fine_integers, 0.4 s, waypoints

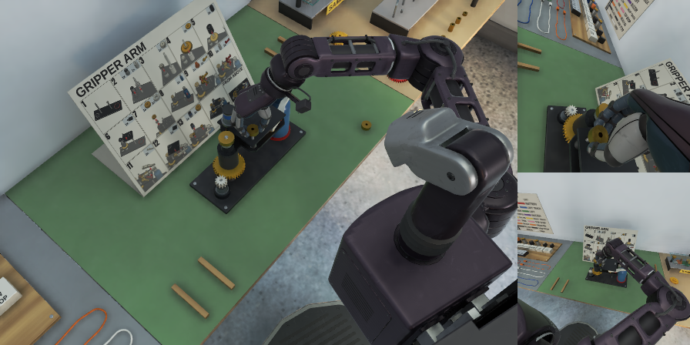R 475 17 190, -1 -3 -100, 34 94 -3, 18, tips 13 23 104, 20 54 105, 5 54 105, -9 35 47, -18 35 43. Base. Camera -76 314 1022, 46 -26 -85, -49 -87 0
47548,1667,18980,-5435,-30858,461,1761,1316,2341,10417,2013,5366,10516,533,5357,10461,-877,3549,4706,-1802,3465,4253,0,0,0

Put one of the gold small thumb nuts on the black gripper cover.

47548,1667,18580,-5439,-30856,456,320,1462,4463,9702,1813,4222,10121,466,4318,10089,-803,3484,4770,-1766,3464,4250,1,1,-2
